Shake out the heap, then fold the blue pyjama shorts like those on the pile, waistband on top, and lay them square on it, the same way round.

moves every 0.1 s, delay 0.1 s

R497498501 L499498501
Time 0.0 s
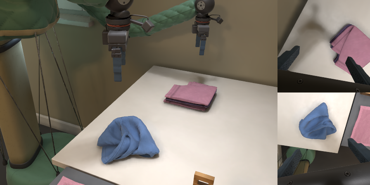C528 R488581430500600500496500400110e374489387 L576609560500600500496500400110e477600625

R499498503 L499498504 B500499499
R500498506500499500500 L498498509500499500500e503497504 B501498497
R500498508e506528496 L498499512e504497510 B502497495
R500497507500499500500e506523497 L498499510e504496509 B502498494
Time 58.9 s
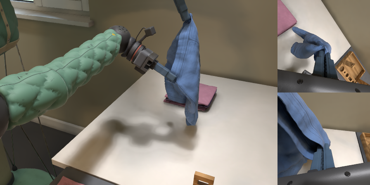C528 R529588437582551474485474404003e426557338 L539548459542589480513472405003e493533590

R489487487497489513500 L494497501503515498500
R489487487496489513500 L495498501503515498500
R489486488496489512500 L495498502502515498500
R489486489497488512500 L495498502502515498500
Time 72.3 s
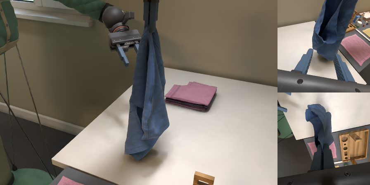C528 R509547420497600492591500458003e428507330 L497586458543549424412502452050e453585620

L482502488495484496500e483546470
L483503488495484496500
L483503486495484496500
L483503486495484497500
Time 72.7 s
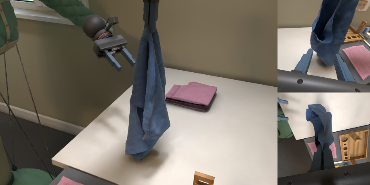C528 R509547420497600492591500458003e428507330 L491587454559543432424502435050e447599612

L482503485495484497500
L484502486496485496500
L489501490498490497500
L495499496499495499500
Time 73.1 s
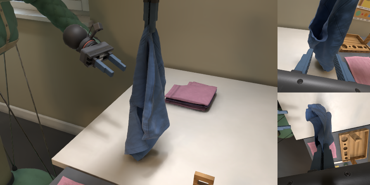C528 R509547420497600492591500458003e428507330 L485589448575535444440500420050e436618595

hold
hold
hold
L499499501
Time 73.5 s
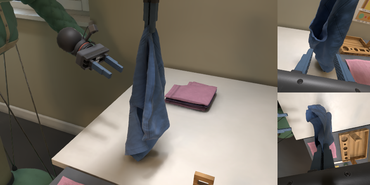C528 R509547420497600492591500458003e428507330 L484589447578534447444500417050e433621591

L499499501
L499499502
hold
hold
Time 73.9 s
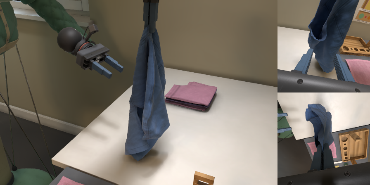C528 R509547420497600492591500458003e428507330 L484589448577534447444500417050e433621591

hold
hold
hold
hold
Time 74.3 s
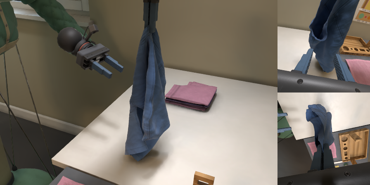C528 R509547420497600492591500458003e428507330 L484589448577534447444500417050e433621591

hold
hold
hold
hold
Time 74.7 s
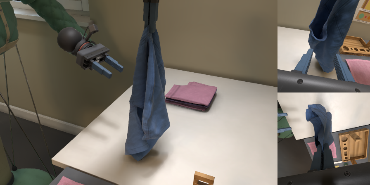C528 R509547420497600492591500458003e428507330 L484589448577534447444500417050e433621591

hold
L505497502496497504497e502500496
L510496504492493509496e500504491
L513495505490491512500e497507486
L513497504490491512500
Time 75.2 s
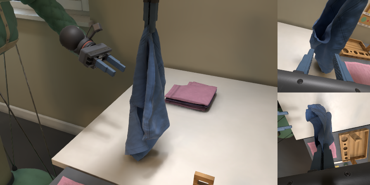C528 R509547420497600492591500458003e428507330 L487588449578537449449489415046e433621590

L513497503491491511500
L513498502491491511496
L513497501490491511500
L513498500490491512500
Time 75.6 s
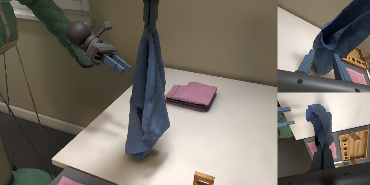C528 R509547420497600492591500458003e428507330 L492587449577543453463470412042e430625583

L513499499490491512500
L513500498490491511496e498508476
L513499497490491511500e498508475
L513500497491491511500e498506474
